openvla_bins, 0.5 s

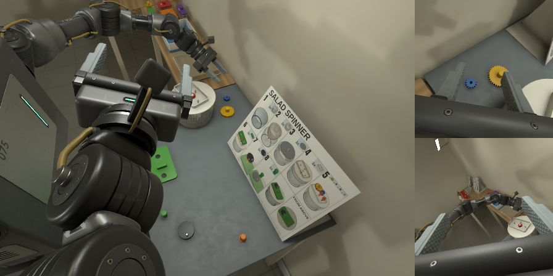R -92 -108 346, -2 -77 64, 96 18 23, 110. L 59 -271 1027, 71 65 27, -46 72 -51, 55. Camera 818, -2 -59 -81

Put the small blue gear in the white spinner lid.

128 128 128 128 128 128 255 135 124 133 128 133 138 128
